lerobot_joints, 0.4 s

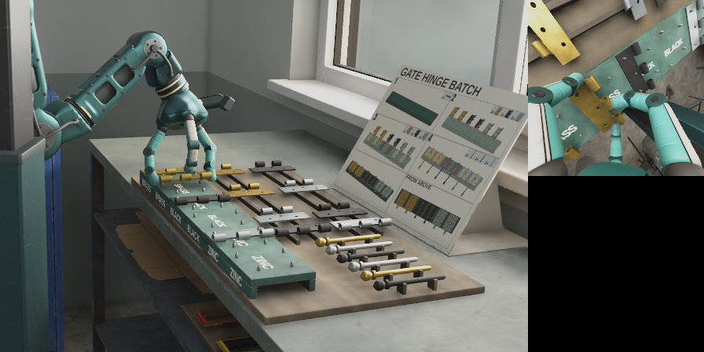R joints 51 2 127 -11 -96 150, 209 -300 76, -42 -21 -89, -78 58 23, 68, tips 0 -61 152, 2 1 139, -56 32 152. Torso joints 725. Base. Camera -1248 -491 476, 96 3 -26, 5 -100 5
{"j1.pos": 51.1, "j2.pos": 1.8, "j3.pos": 127.2, "j4.pos": -11.2, "j5.pos": -96.4, "j6.pos": 149.7, "grip.pos": 46, "thumb_x.pos": 0.0, "thumb_y.pos": -61.2, "thumb_z.pos": 151.9, "index_x.pos": 1.5, "index_y.pos": 0.9, "index_z.pos": 138.7, "middle_x.pos": -55.8, "middle_y.pos": 32.2, "middle_z.pos": 151.8, "t1.pos": 724.8, "forward.pos": 0.0, "left.pos": 0.0, "turn_left.pos": 0.0}

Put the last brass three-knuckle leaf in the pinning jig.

{"j1.pos": 51.0, "j2.pos": 1.0, "j3.pos": 125.8, "j4.pos": -11.0, "j5.pos": -94.2, "j6.pos": 149.9, "grip.pos": 36, "thumb_x.pos": 0.0, "thumb_y.pos": -20.4, "thumb_z.pos": 144.6, "index_x.pos": 1.4, "index_y.pos": 1.3, "index_z.pos": 138.7, "middle_x.pos": 1.2, "middle_y.pos": 10.2, "middle_z.pos": 134.8, "t1.pos": 724.8, "forward.pos": 0.0, "left.pos": 0.0, "turn_left.pos": 0.0}
